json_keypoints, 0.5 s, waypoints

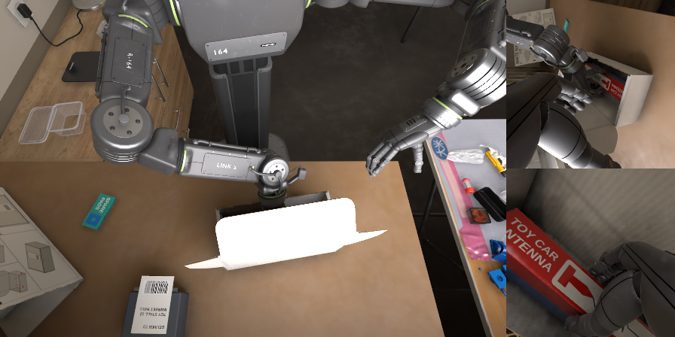R 514 12 870, 0 0 -100, 100 -1 0, 46, tips 13 9 105, 18 68 106, 3 68 105, -11 67 102, -23 66 92. L 476 249 1065, 54 -3 -84, 26 96 14, 75, tips 12 4 104, 18 -83 106, 3 -83 106, -11 -83 103, -23 -83 88. Base. Camera 676 -62 1560, -45 5 -89, 17 98 -3
{"right": {"points": [514.1, 12.0, 990.4, 480.9, 12.0, 870.5, 546.9, 11.2, 870.4], "thumb": [13.4, 9.0, 104.6], "index": [18.0, 67.6, 105.5], "middle": [2.9, 67.7, 105.2], "ring": [-10.8, 66.9, 102.4], "little": [-23.2, 66.4, 91.8]}, "left": {"points": [411.6, 252.4, 1166.3, 488.8, 294.4, 1071.9, 464.2, 203.9, 1059.0], "thumb": [12.4, 4.5, 104.4], "index": [17.9, -83.1, 105.6], "middle": [3.0, -82.7, 105.5], "ring": [-10.7, -83.1, 102.6], "little": [-22.9, -83.2, 88.3]}, "base": [0.0, 0.0, 0.000]}

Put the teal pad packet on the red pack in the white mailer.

{"right": {"points": [510.9, 11.0, 1012.7, 469.3, 11.2, 892.9, 551.0, 10.6, 892.4], "thumb": [12.1, 1.8, 104.6], "index": [18.0, 76.7, 105.6], "middle": [2.9, 76.6, 105.2], "ring": [-10.8, 76.6, 102.4], "little": [-23.1, 78.4, 90.8]}, "left": {"points": [411.3, 252.9, 1166.1, 488.8, 294.9, 1071.9, 464.1, 204.4, 1058.9], "index": [17.8, -83.0, 105.6], "middle": [3.0, -82.9, 105.5], "ring": [-10.7, -83.3, 102.5], "little": [-22.9, -83.4, 88.6]}, "base": [0.4, -0.5, 0.000]}
